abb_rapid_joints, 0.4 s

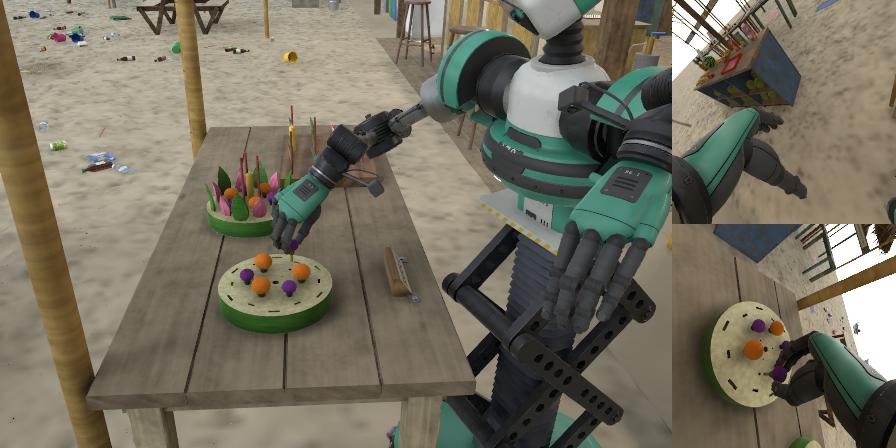R joints 36 48 -41 126 25 -82 22, 478 -177 72, 15 -31 -94, 90 43 1, 22, tips 15 26 124, 24 64 125, 6 62 126, -10 41 62, -22 39 57. L joints 83 113 -52 136 86 -78 47, 349 400 281, -1 0 -100, -94 -34 0, 96, tips 15 12 123, 21 -106 124, 4 -106 125, -13 -107 122, -28 -104 102. Torso joints 259. Base. Camera 788 761 612, -35 -82 -45, -92 40 0
T_ROB_R: MoveAbsJ [35.8,48.4,-41.4,126.4,24.6,-81.9,21.6], vmax, fine, tool0;
T_ROB_R: g_MoveTo 21.7;
T_ROB_R: Set_thumb [15.1,26.4,124.2];
T_ROB_R: Set_index [23.7,63.9,125.0];
T_ROB_R: Set_middle [6.5,62.3,125.5];
T_ROB_R: Set_ring [-9.7,40.6,62.4];
T_ROB_R: Set_little [-21.7,39.2,56.6];
T_ROB_L: MoveAbsJ [82.8,113.4,-51.6,136.1,85.9,-78.4,46.8], vmax, fine, tool0;
T_ROB_L: g_MoveTo 96.0;
T_ROB_L: Set_thumb [15.1,12.0,123.1];
T_ROB_L: Set_index [21.1,-105.7,124.2];
T_ROB_L: Set_middle [4.0,-106.2,125.3];
T_ROB_L: Set_ring [-12.5,-106.9,121.5];
T_ROB_L: Set_little [-28.1,-104.4,102.2];
Set_torso [258.8];
Set_base [0.0,0.0,0.0];

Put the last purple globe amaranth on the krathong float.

T_ROB_R: MoveAbsJ [35.2,48.6,-41.6,126.3,24.2,-81.1,21.7], vmax, fine, tool0;
T_ROB_R: g_MoveTo 7.0;
T_ROB_R: Set_thumb [15.1,29.5,124.3];
T_ROB_R: Set_index [23.7,63.5,124.5];
T_ROB_R: Set_middle [6.4,59.9,124.8];
T_ROB_R: Set_ring [-9.7,40.7,62.3];
T_ROB_R: Set_little [-21.5,39.2,56.5];
Set_base [-0.1,-0.1,0.0];
